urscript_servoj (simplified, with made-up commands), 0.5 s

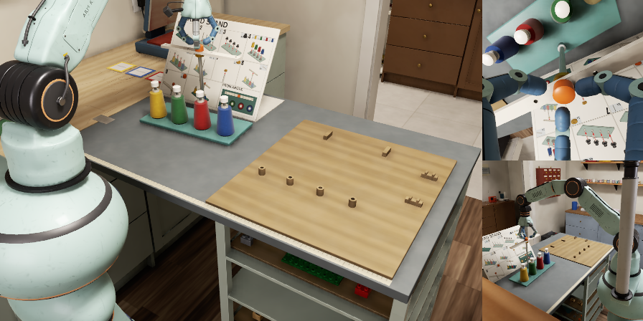R joints -9 39 67 1 69 -27, 604 105 248, -1 3 -100, 81 58 1, 35, tips 0 -27 132, 21 11 131, -22 12 132. Torso joints 317. Base. Camera -465 -798 707, 69 49 -53, 57 -82 -2
servoj([-0.1615, 0.6875, 1.1768, 0.0158, 1.2045, -0.4644])
rq_move(193)
set_thumb([0.000, -0.027, 0.132])
set_index([0.021, 0.011, 0.131])
set_middle([-0.022, 0.012, 0.132])
set_torso([0.317])
set_base([0.000, 0.000, 0.0000])

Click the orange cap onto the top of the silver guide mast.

servoj([-0.1611, 0.4033, 1.5049, 0.0164, 1.1628, -0.4658])
rq_move(173)
set_thumb([0.000, -0.031, 0.132])
set_index([0.027, 0.015, 0.131])
set_middle([-0.027, 0.016, 0.132])
